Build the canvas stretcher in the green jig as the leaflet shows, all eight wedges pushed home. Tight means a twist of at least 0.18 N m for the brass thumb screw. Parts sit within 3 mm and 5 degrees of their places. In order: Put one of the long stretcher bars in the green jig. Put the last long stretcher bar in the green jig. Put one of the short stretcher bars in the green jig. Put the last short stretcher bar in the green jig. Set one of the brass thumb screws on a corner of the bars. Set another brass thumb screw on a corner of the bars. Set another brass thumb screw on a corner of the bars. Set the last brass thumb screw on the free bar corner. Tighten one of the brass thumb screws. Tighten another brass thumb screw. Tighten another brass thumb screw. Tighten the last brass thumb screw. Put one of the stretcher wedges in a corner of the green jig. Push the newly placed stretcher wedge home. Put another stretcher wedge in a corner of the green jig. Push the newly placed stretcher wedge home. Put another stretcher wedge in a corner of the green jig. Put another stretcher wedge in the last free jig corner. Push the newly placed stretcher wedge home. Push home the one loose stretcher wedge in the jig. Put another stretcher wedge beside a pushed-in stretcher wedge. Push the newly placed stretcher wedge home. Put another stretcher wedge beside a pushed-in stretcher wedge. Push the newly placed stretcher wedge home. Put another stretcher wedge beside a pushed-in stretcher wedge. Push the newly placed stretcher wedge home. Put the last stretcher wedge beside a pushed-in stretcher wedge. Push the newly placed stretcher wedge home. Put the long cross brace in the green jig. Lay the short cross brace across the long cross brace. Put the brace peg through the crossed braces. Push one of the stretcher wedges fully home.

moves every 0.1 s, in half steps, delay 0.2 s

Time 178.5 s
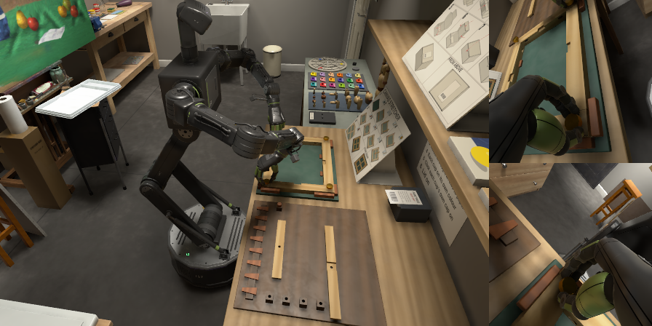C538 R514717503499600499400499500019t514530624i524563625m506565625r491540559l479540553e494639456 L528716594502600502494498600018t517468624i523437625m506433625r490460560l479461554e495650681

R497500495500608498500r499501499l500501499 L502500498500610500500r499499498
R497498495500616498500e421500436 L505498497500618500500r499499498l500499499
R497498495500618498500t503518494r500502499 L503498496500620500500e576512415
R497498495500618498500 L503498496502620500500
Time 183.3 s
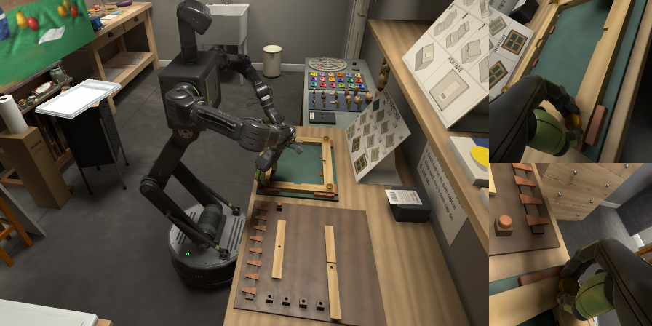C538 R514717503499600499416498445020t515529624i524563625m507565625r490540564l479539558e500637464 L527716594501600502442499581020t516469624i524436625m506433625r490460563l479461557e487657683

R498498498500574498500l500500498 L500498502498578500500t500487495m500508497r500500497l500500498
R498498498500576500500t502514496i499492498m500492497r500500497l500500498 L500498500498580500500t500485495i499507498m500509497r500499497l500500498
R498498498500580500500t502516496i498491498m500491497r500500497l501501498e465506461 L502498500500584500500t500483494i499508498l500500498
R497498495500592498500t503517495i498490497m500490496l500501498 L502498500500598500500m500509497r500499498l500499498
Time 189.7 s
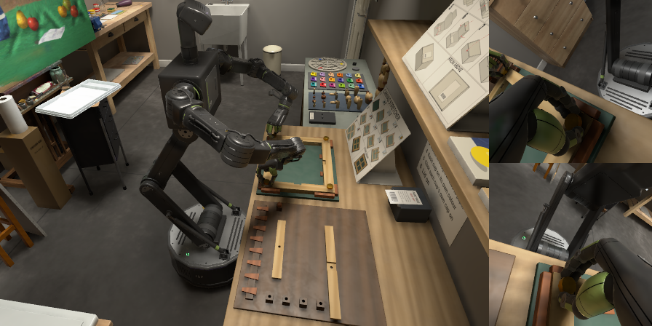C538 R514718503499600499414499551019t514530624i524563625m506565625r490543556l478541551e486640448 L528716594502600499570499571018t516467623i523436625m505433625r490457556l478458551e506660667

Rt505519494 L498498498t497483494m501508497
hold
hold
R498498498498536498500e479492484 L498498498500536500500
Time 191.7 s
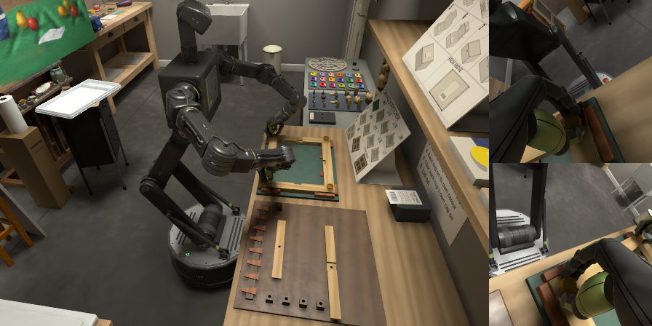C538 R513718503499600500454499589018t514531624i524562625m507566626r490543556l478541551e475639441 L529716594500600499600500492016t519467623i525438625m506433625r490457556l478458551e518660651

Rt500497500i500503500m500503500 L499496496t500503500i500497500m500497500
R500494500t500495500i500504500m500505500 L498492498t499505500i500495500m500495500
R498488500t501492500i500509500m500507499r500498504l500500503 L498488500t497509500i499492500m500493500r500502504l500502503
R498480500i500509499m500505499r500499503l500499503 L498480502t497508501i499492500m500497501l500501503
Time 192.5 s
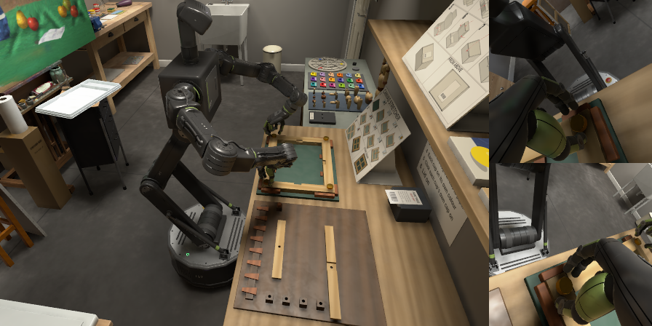C538 R514713502499600500453499588037t515522624i524574625m507574625r490541561l479540556e475637440 L529711593501600499600499495036t516478624i524427625m506427626r490459561l478460555e519656652

R504490499500564500500i500499500r500500502l500500502 L540484493500434500500r500500502e490496520
R500496500500574500500 L542492494500424500500r500500502e485500526
R500496500500576498500r500499501 L540498495500422500500l500500502e480506529
R500496500500578498500r500499501 L538498495498422498500e475508532
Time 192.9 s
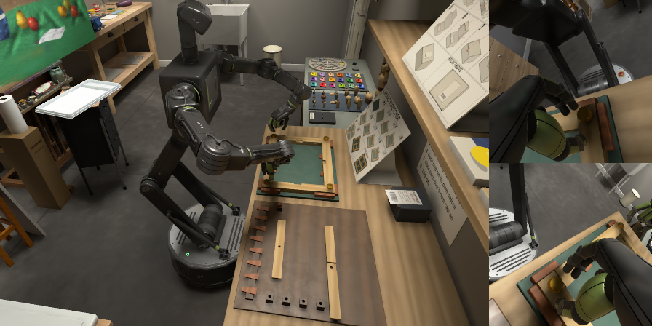C538 R515710502499600500485500599036t515521624i524572625m507572625r490541564l478539559e466635436 L536707592501600499595500530036t516479624i524428625m506427626r490460565l478460558e518654656

R502496500500578500500r500499501 L536498495498422498500
R502496502500572500500 L531498496500428500500l501501501
R500498502500564500500 L529500497500434500500
R500498502500562500500e476516495 L527498495500438498500
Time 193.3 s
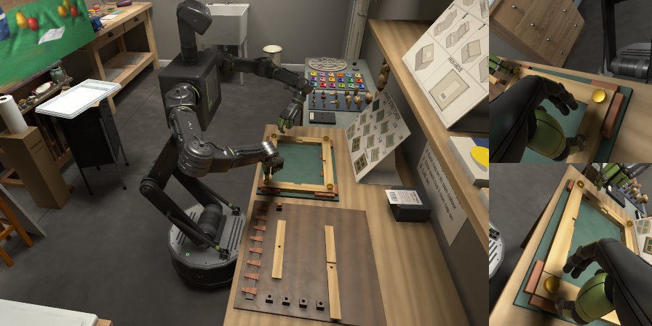C538 R516709502499600500541500591036t515521624i524572625m507572625r490540566l478539559e457632432 L545707591501600500563499578036t516479624i524428625m506427626r490459566l478460559e512655663

R502498500500564500500e474534495 L527498495498436498500
R504496499500564500500e480542498 L525498495498434500500
R517494497500560498500 L527498495500430500500
R534494494500548498500 L530498494500424500500
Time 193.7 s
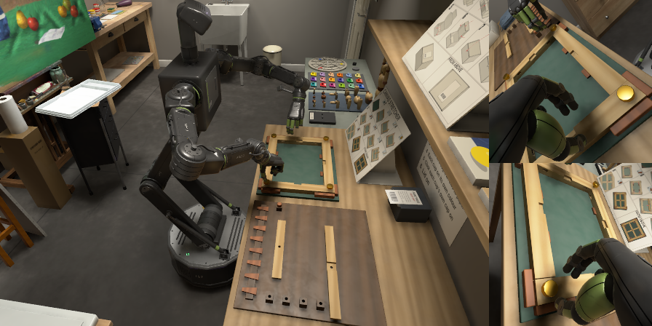C538 R516709502499600500578501563036t515521624i524572625m507572625r490540566l478539559e452638431 L551707590502600500519499598036t516479624i524428625m506427626r490460566l479461560e508655668

R561496491500526500500 L532500494500422500500
R586498488500510500500 L532498494500422500500
R603498485 L532498492500420500500
R611496483 L532498492500420500500
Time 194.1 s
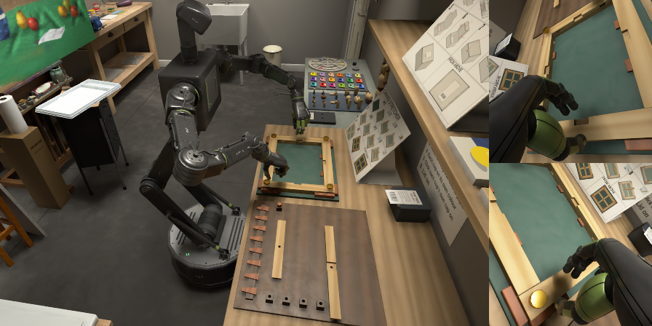C538 R526709501499600501592501539036t515521624i524572625m507572625r490540566l478539559e459641434 L558707589501600502463499593036t516479624i524428625m506427626r490460566l479461560e506654670

R616496482 L532498492500420498500
R613496483 L532496494500420498500
R605496484 L532498494500420498500e527524454
R594498486 L534498492500420500500
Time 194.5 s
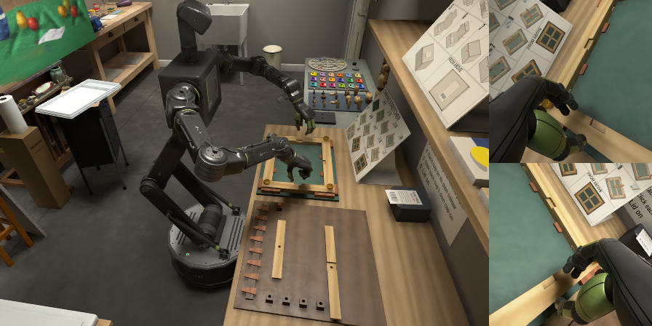C538 R551709497499600501592501538036t515521624i524572625m507572625r490540566l478539559e474642441 L566707587501600502417500556036t516479624i524428625m506427626r490460566l479461560e508659666

R582498487 L536496493500420500500
R567500489 L536498493500420500500
R549506491 L536498493502422500500e538514418
R529510496 L536498495502422500500e541500414
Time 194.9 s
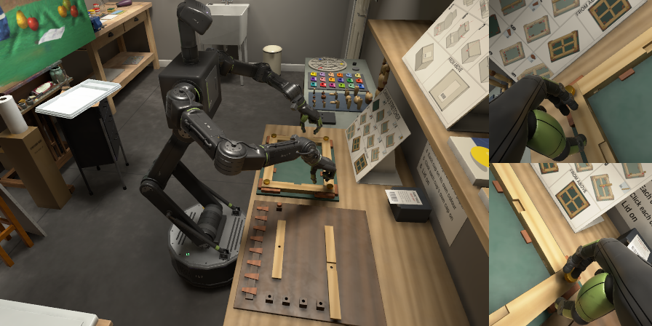C538 R571709494499600501592501538036t515521624i524572625m507572625r490540566l478539559e486643449 L574707586500600501400500500036t516479624i524428625m506427626r490460566l479461560e515664652

R513504498 L538498493502420498500e536498409
L540498493502420498500
L540498493500422500500
R498498502 L540500493500424500500
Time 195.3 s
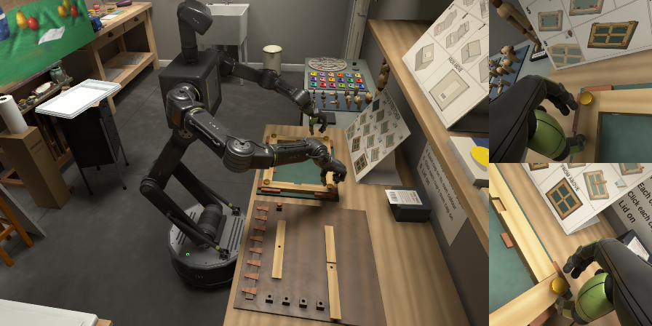C538 R578710493499600500592500538036t515521624i524572625m507572625r490540566l478539559e488645452 L582707584499600501417500444036t516479624i524428625m506427626r490460566l479461560e523664633

L538506495500432500500
L529510496500446500500
L515506499500470498500
L502500502500490498500
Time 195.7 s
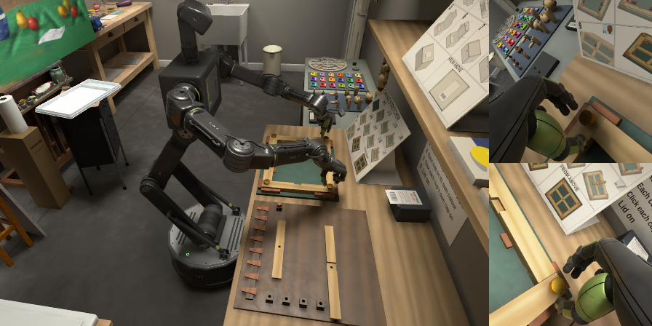C538 R578711493500600500592500538036t515521624i524572625m507572625r490540566l478539559e488645452 L591708582498600500457499410036t516479624i524428625m506427626r490460566l479461560e526661612

hold
hold
hold
hold
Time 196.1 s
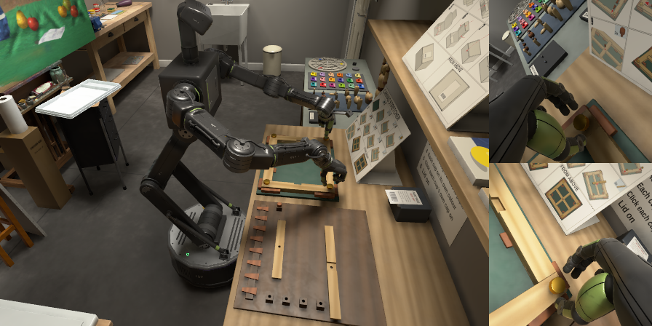C538 R577710493500600500592500538036t515521624i524572625m507572625r490540566l478539559e488645452 L592709582499600500466499406036t516479624i524428625m506427626r490460566l479461560e526661610

hold
R499498504 L497498504
hold
R497496504
hold
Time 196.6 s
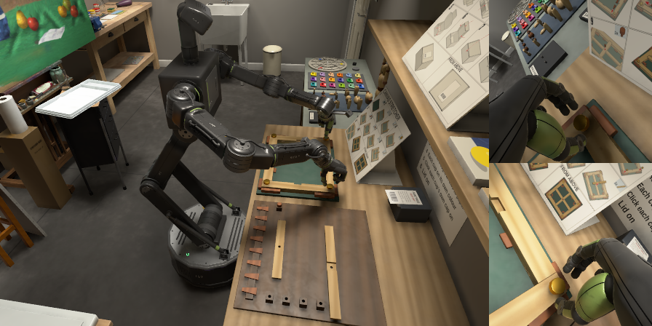C538 R578711493500600500592500538036t515521624i524572625m507572625r490540566l478539559e489645452 L592709583499600500465500406036t516479624i524428625m506427626r490460566l479461560e526661610

Rm500499500 Lt499499500m500502500
R497504504t500503500 L499506504t500496499i500501500m500502499l500500499
R498514508t501510499i499496500m499496499r500500498l501500499 L501516506t500489498i499505499m500505498r500500498l500499498
R498522508t500504500i500499500m500498500r500501500l501500500 L501522506t500495499i500502500m500503499r500501500l500500499
R497522504t501510498i499494499m500494499r500501498l500500498 L499522506t501491498i499505499m500505499r500500498l500500498
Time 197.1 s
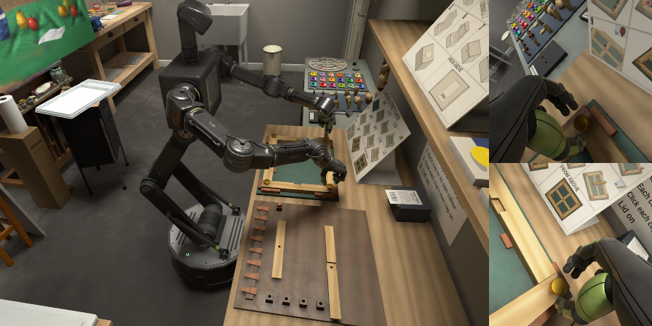C538 R578711493500600500592500538034t515523624i524572625m507571625r490540566l478539559e489645452 L592710583499600500465499406033t515476624i524428625m506429625r490460566l479461560e526661610

R498516502t499496501i500500501m500501501r500500501l500500501 L497516504t500506501i500499500m500498501r500500501l500500501
R498508502i500501501 L498508502
Rt499493502 L498504502t499508502i501497501
R498500502t500497500 Lt500503501r500500501
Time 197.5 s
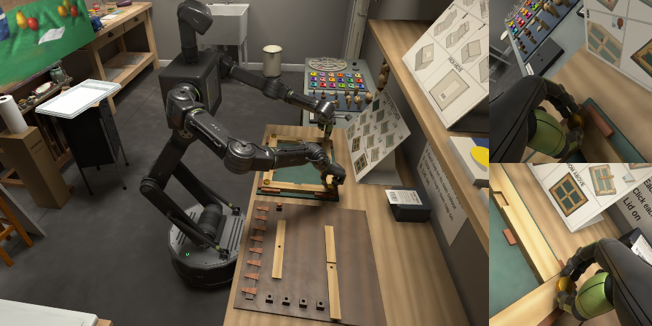C538 R578716494500600500592500538026t515528624i523569625m506568625r490540565l479539559e489648453 L592715583499600500465499406026t516472623i523432624m506432624r490460565l478461559e525663609

hold
hold
hold
hold
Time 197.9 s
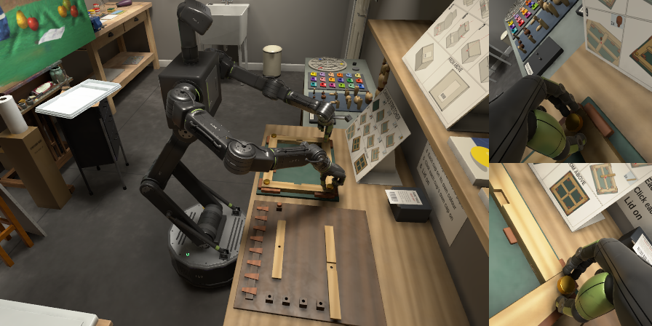C538 R578716494500600500592500538032t515523624i523570626m506570625r490540566l479539560e489648453 L592715583499600500465500406033t515477625i524429625m506430625r490460566l478461560e525663609

hold
R497496504 L497496504
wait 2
Rt500501500i500497500m500499500 Lt500498500i500501500m500501500
R498496502500504500500t500505500i500494500m500495500 L496498501500506500500t500494500i500505500m500504500
R498496502500510500500i500493500 L496498501500512500500
